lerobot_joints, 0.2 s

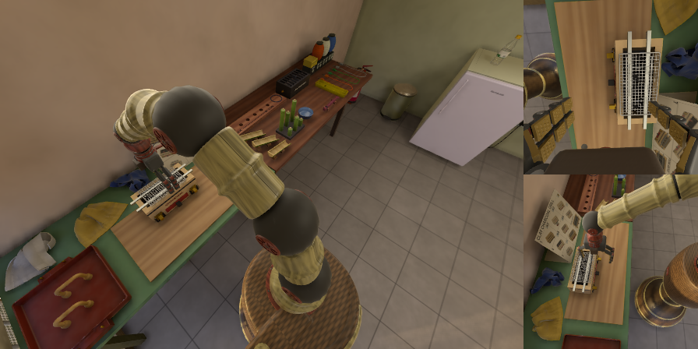R joints -12 20 27 79 0 53 -86, 650 136 243, 1 0 -100, 99 14 1, 132. Torso joints 252. Base. Camera 32 145 953, 44 -38 -82, -66 -76 0
{"j1.pos": -12.4, "j2.pos": 20.5, "j3.pos": 26.7, "j4.pos": 79.1, "j5.pos": -0.3, "j6.pos": 53.3, "j7.pos": -85.6, "grip.pos": 100, "t1.pos": 252.1, "forward.pos": 0.0, "left.pos": 0.0, "turn_left.pos": 0.0}

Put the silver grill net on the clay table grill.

{"j1.pos": -12.4, "j2.pos": 20.2, "j3.pos": 26.6, "j4.pos": 79.3, "j5.pos": -0.2, "j6.pos": 54.0, "j7.pos": -85.6, "grip.pos": 100, "t1.pos": 252.0, "forward.pos": -0.1, "left.pos": -0.2, "turn_left.pos": 0.0}
